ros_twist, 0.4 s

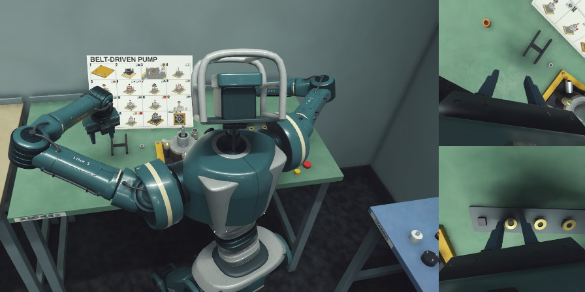R 423 -344 25, 0 0 -100, -9 -100 0, 35. L 481 213 162, 26 0 -97, 0 -100 0, 54. Base. Camera -550 465 1082, 59 -44 -68, -54 -84 7

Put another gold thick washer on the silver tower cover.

right_twist: {linear: {x: 0.000, y: 0.000, z: -0.001}, angular: {x: 0.00, y: 0.00, z: 0.00}}
right_gripper: {position: 0.014}
left_twist: {linear: {x: 0.000, y: 0.000, z: 0.000}, angular: {x: 0.00, y: 0.00, z: 0.00}}
left_gripper: {position: 0.054}
cmd_vel: {linear: {x: 0.000, y: 0.000}, angular: {z: 0.000}}
